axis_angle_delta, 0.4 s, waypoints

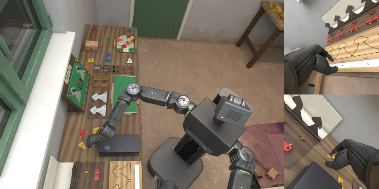R 595 -413 105, -1 2 -100, 82 -58 -2, 10, tips 13 24 104, 13 55 105, 5 37 62, -9 34 56, -18 33 50. L 577 23 141, 0 0 -100, -98 18 0, 10, tips 13 -24 105, 13 -56 105, 5 -36 62, -8 -34 56, -18 -33 50. Base. Camera 739 -10 1251, -46 -36 -81, -73 68 11

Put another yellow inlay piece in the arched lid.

right position: 3.6 -8.4 -6.5; rotation: -0.03 -0.01 -1.00 33.1; gripper: 1.0; thumb: 0.0 0.0 0.0; index: 0.0 0.0 0.0; middle: 0.0 0.0 0.0; ring: 0.0 0.0 -0.1; little: 0.0 0.0 0.0
left position: 0.0 0.0 0.0; gripper: 1.0; thumb: 0.0 0.0 0.0; index: 0.0 0.0 0.0; middle: 0.0 0.0 0.0; ring: 0.0 0.0 0.0; little: 0.0 0.0 0.0
base: 0.0 0.0 0.0
